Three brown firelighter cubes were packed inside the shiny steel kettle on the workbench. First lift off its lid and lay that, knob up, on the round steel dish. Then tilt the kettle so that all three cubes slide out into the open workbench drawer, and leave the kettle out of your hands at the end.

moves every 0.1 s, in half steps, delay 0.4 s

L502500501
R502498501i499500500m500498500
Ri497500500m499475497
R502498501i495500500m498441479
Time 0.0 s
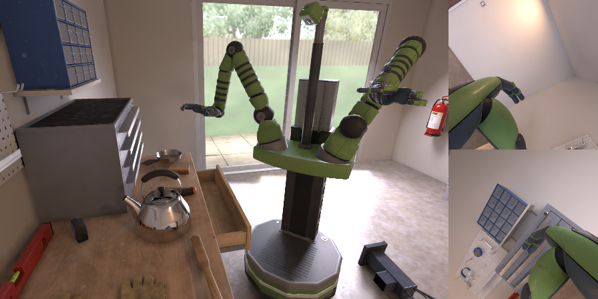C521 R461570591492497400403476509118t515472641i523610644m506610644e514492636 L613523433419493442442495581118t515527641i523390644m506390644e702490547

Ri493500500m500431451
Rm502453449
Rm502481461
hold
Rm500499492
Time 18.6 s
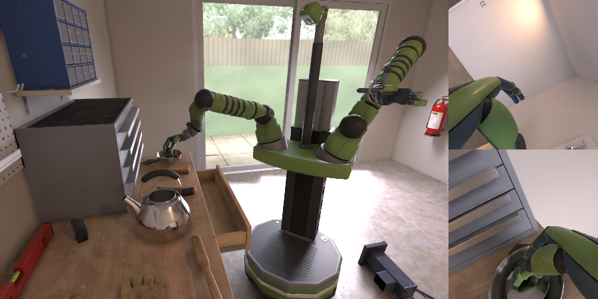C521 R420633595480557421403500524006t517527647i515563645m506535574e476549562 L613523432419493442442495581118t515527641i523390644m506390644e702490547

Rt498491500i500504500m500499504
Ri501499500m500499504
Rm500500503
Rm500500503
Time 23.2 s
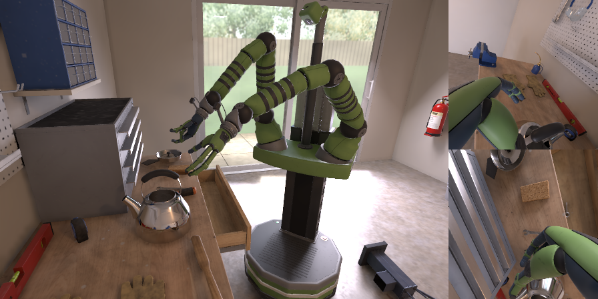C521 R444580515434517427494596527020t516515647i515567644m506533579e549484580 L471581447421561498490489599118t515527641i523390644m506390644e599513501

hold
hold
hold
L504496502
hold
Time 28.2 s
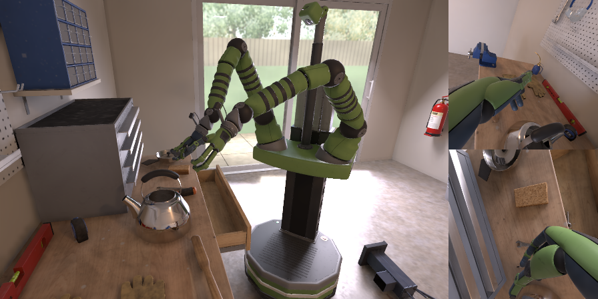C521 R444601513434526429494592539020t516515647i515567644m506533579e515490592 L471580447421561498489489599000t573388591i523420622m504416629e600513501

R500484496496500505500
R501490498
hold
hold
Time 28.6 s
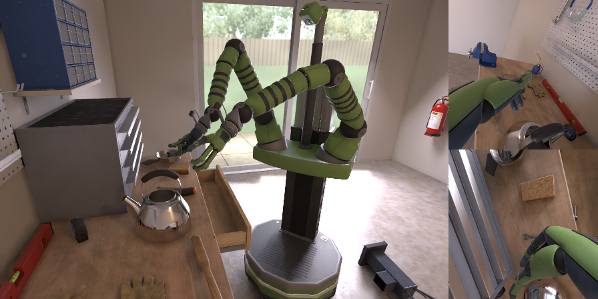C521 R442595510433517428488593533020t516515647i515567644m506533579e512491596 L471580447421561498489489599000t573388591i523420622m504416629e600513501

hold
hold
hold
hold
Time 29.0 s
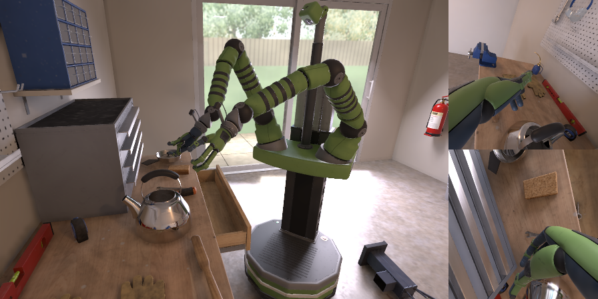C521 R442593510433515427486594532020t516515647i515567644m506533579e512491597 L471580447421561498489489599000t573388591i523420622m504416629e600513501

R506496500
hold
hold
R502498501
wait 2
Rt508505501i500513502m500500507
Rt543529494i501540501m499511540
Rt562557475i507572486m497564569
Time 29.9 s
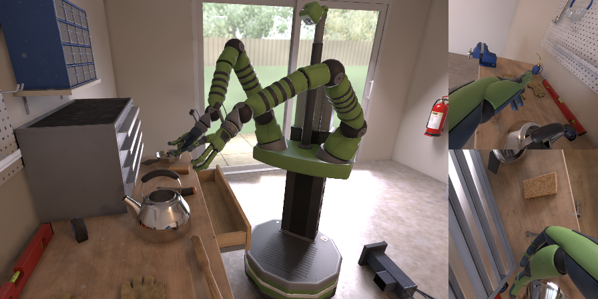C521 R442593509433515427486594532020t516515647i515567644m506533579e512491597 L471580447421561498489489599000t573388591i523420622m504416629e600513501

Rt551577454i510572473m498621544
Rt510577445i510547475m499621502
Rt487551461m501573475
Rt482525482i503511489m501524483
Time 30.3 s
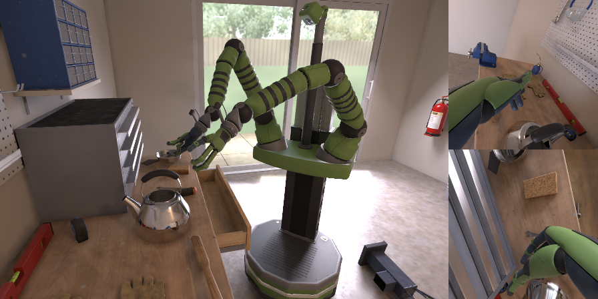C521 R442593509433515427486594532021t531522648i515583646m506533592e512491597 L471580447421561498489489599000t573388591i523420622m504416629e600513501

Rt488509496m500510490
Rt493504499m500507493 L502500501i499508496m500509496
R504498502497500501500i500502498m500506494 L492506499i499516490m500518490
R504498502495500502500m500503498 L478518495i499516490m500518489
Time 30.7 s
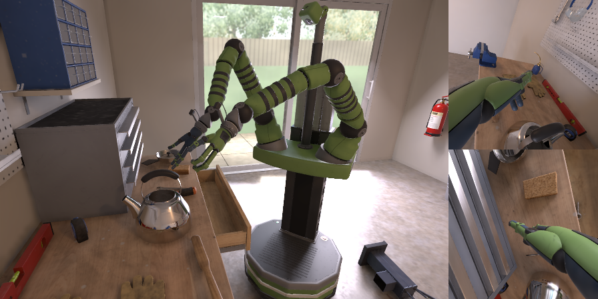C521 R442593510433515427486594532031t576613590i526655620m504662630e512491597 L471580447421561498489489599000t573388591i523420622m504416629e600513501

R503498503492498503500 L453536489i500504498m500504497
R504498502490498504500 L432554482t498499500i500504497m500504497
R503500503484498506500 L418566483t496498499i500504496m501505496
R503500503479496509500 L415568486t494497499i500505496m501506496
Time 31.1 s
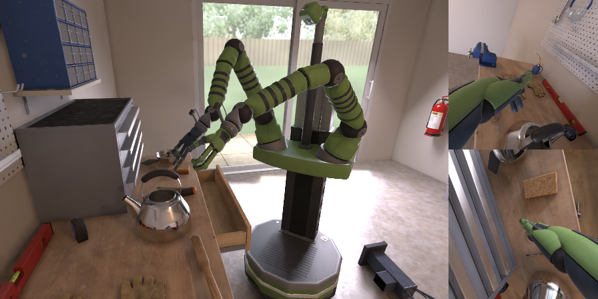C521 R442593509433514427486594532030t563622585i527662612m504673619e512491597 L471581447421561498490489599000t573388591i522428617m504426625e599513501

R505500504475496509500 L419564492t501501500i500502498
R505500504472494510500 L423558498i500505495m500506494
R505500504469494511500 L433548505t504502501i500502498m500502498
R506502502469494511500 L445540507t501500500i500503497m500503497
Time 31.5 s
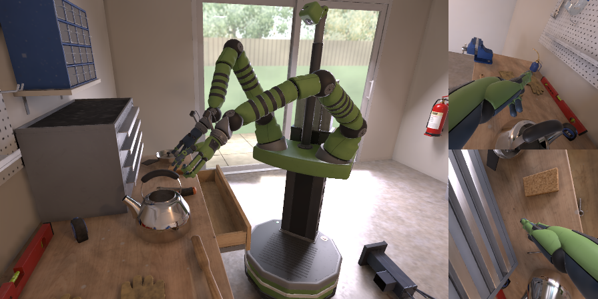C521 R442593510433509426483595526031t562622585i527662612m504674619e510491597 L461589445421561498490489599000t572387591i522438611m505436617e590525499

R506500502469496511500 L457532510t498498500i500503496m500504496
R506500502469496511500 L464526513t495497499i500504495m500505495
R504500502469494511500 L473518513t494497499i500505494m500505494
R504500502469494511500 L483512510i500504494m500505494
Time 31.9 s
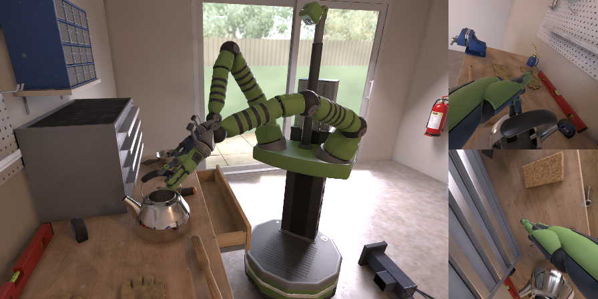C521 R442592510435493424477597511031t562622585i527662612m504674619e506494598 L447599444421561498490489599000t573388591i522443606m505442612e578543500

R506500502469494511500 L491506505t496498499i500504494m500504494
R506500502469494511500 L499502502t495498499i500504494m500504493
R503500503471496512500 Lt497499499i500503494m500504493
R501502503471496512500 Lt501501500i500503495m500503494
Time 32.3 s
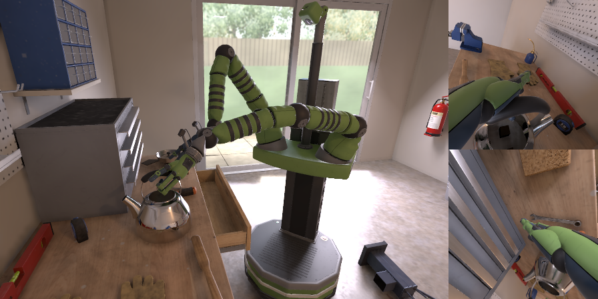C521 R442592510438476426471595493031t562622585i527662612m504674619e500498596 L440605446421561498490489599000t568385590i522447601m505446607e572556503

R502500501471496512500 Lt506503501i500503495m500503494
R502500501469494511500 Lt509504502i500502495m500503494
R504500502469494511500 Lt508504502i500502495m500502494
R504502502469494511500 Li500502495m500502494
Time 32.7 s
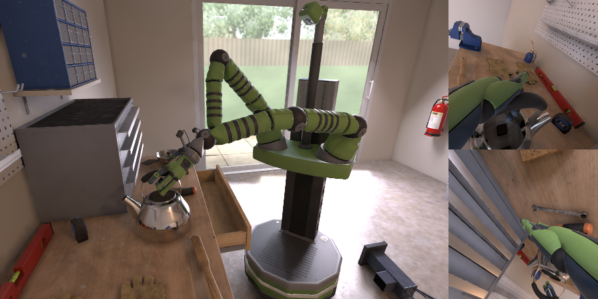C521 R443591511442459429466591476031t562622585i527662612m504674619e493504592 L438605446421561498489489599000t563383589i522452593m505452599e571558504

R504500500472496510500e454558492 Li500501495m500502494
R503500499474496511500e451560503 Li500501495m500501494
R502500501477498508500e454556511 Li500501495m500501494
R502498501482498508500 Li500501495m500501494
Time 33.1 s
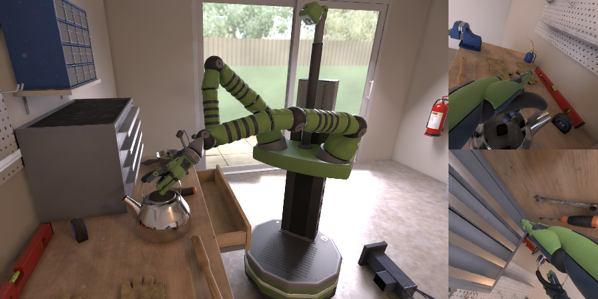C521 R443591511447444436461583460031t562622585i527662612m504674619e486512588 L438605446421561498489489599000t572387591i522454586m505456591e571558504

R502498501487498505500e472536510 Li500501495m500501495
R504498502491498505500 Li500500495m500500495
Li500500496m500500496
Lm500500496
